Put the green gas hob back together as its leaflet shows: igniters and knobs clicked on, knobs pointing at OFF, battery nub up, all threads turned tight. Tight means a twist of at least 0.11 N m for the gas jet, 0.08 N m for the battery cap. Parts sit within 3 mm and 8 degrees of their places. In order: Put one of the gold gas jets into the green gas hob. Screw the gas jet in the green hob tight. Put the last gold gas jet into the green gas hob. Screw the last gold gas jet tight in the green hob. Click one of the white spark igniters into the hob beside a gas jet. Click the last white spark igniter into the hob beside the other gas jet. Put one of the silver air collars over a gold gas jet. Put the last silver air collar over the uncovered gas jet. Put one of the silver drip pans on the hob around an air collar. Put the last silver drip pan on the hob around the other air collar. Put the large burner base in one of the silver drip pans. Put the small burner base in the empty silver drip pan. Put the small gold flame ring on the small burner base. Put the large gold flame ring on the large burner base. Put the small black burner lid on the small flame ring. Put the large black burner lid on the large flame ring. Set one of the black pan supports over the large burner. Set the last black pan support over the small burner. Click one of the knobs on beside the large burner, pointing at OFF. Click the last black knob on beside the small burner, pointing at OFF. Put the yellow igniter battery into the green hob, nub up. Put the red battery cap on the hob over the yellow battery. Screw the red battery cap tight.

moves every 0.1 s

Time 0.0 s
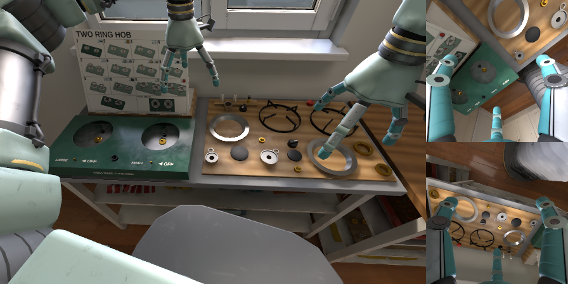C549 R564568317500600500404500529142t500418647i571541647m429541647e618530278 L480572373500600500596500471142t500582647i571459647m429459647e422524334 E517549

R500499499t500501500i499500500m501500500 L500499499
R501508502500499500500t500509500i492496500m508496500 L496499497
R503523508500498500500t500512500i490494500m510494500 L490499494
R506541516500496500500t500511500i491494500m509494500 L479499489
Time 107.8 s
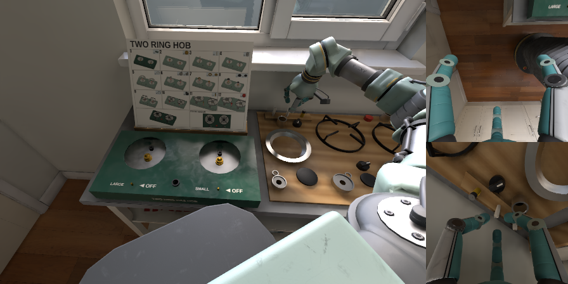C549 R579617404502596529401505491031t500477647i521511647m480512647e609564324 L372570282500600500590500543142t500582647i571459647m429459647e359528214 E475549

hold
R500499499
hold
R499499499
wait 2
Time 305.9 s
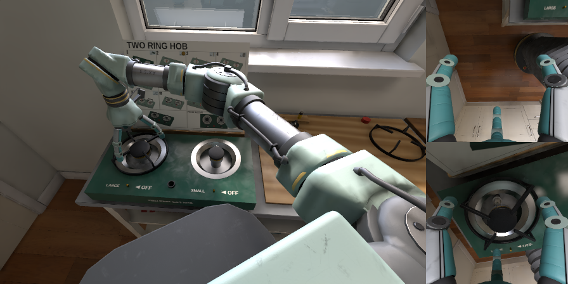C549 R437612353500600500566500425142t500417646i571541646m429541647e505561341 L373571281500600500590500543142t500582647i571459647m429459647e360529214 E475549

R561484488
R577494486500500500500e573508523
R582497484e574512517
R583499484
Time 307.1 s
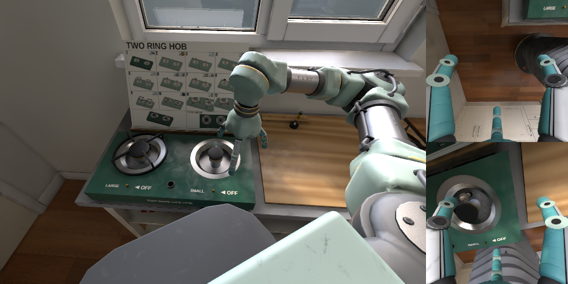C549 R521610339499600501566501425142t500418647i571541646m429541647e587563340 L372571281500600500590500543142t500582647i571459647m429459647e359529214 E475549

R583499493
R583499495
R583499497
R583499501
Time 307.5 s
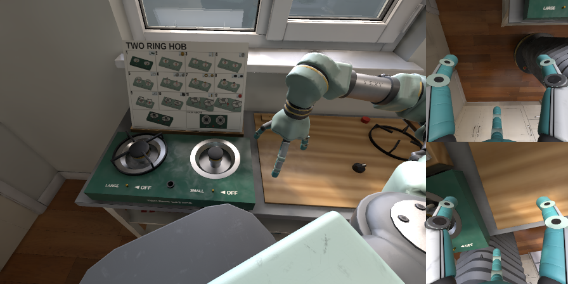C549 R551610338499600500566501425142t500418647i571541646m429541647e615557319 L372571281500600500590500543142t500582647i571459647m429459647e359529214 E475549

R583499504500500499500
R582499508
R581498513
R579499520
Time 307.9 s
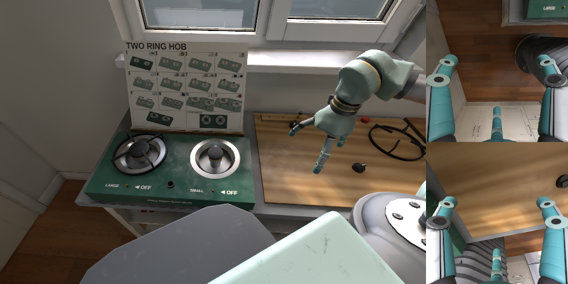C549 R580610342500600500566500425142t500418647i571541646m429541647e629549295 L372571282500600500590500543142t500582647i571459647m429459647e359529215 E475549

R577499527
R571499538e502497494
R565499548e496507513
R557502557
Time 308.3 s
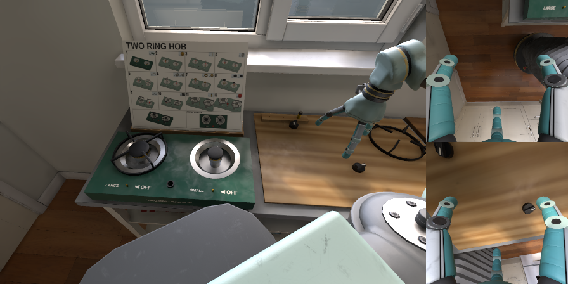C549 R605610357499600500566500425142t500418647i571541646m429541647e631547290 L372571282500600500590500543142t500582647i571459647m429459647e359529215 E475549

R551505562501499499500
R543514559
R536522552
R524529536
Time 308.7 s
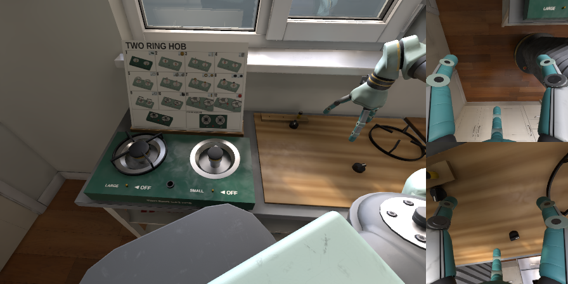C549 R621616377499600500567500425142t500418647i571541646m429541647e625553304 L372570282500600500590500543142t500582647i571459647m429459647e359529214 E475549

R514530522
R505521509
R501510503
hold
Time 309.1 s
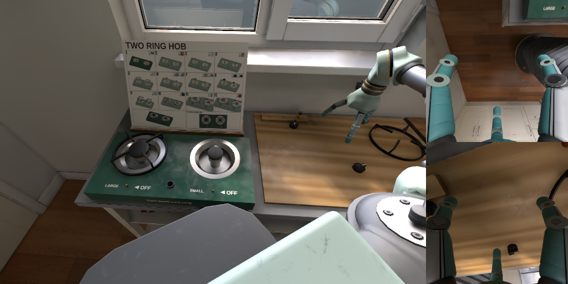C549 R624623381500600500567500426142t500418647i571541646m429541647e621557310 L372570281500600500590500543142t500582647i571459647m429459647e359529214 E475549

hold
R498498499500500500500
hold
R499498499
hold
